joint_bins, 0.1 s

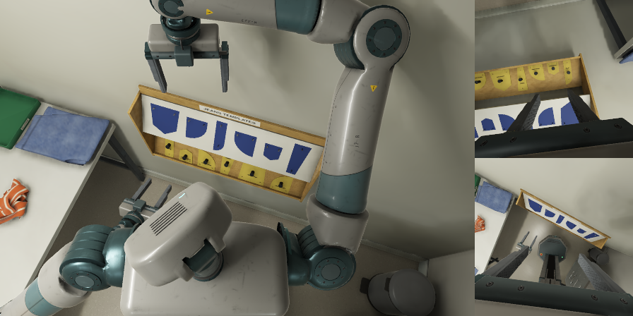R joints 130 11 -85 94 -50 99 -93, 441 39 1500, 0 0 -100, 0 -100 0, 128. L joints -32 47 -26 134 -29 -33 58, 386 235 945, 83 -29 -47, 33 94 0, 71. Torso joints 899. Camera -15 -57 2142, 39 0 -92, -1 -100 0

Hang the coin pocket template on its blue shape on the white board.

128 128 128 128 128 128 128 255 143 121 121 115 132 129 124 92 128
